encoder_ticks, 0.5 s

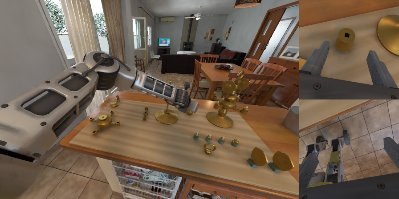R joints 121 72 -96 119 -70 105 -130, 340 -300 217, 0 0 -100, 0 -100 0, 110. L joints 105 10 -124 78 -123 32 77, 638 -19 95, 71 -30 -64, -38 -92 0, 63. Torso joints 473. Base. Head 20 31. Camera 125 31 429, 80 30 -52, 35 -94 0
3427,2864,953,3404,1255,3248,566,110,3241,2157,633,2938,645,2418,2924,63,473,0,0,2048,2281,2404

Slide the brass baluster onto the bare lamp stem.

3426,2864,953,3404,1255,3247,566,110,3224,2144,631,2897,653,2410,2908,63,473,0,0,2048,2280,2404
